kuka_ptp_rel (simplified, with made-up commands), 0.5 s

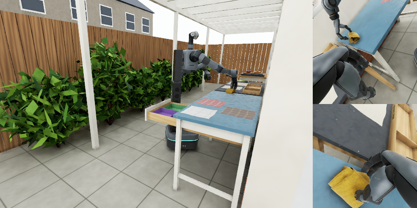R joints 56 24 -62 64 58 -61 8, 652 -41 876, -21 -19 -96, 73 62 -28, 47, tips 17 15 123, 26 78 125, 6 79 124, -15 79 121. L joints -8 30 16 120 68 -97 -54, 416 338 943, -2 -1 -100, -43 90 0, 52, tips 17 -13 124, 27 -81 125, 6 -81 124, -16 -81 121. Torso joints 743. Base. Camera -473 -2201 1297, 4 96 -29, 100 -4 1

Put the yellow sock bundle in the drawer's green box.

R: PTP_REL {A1 -21.55, A2 17.14, A3 7.26, A4 30.50, A5 -21.34, A6 19.43, A7 13.25}
R: GRIP(47.2)
L: PTP_REL {A1 0.22, A2 0.07, A3 -0.03, A4 -0.40, A5 0.05, A6 0.00, A7 -0.11}
L: GRIP(52.1)
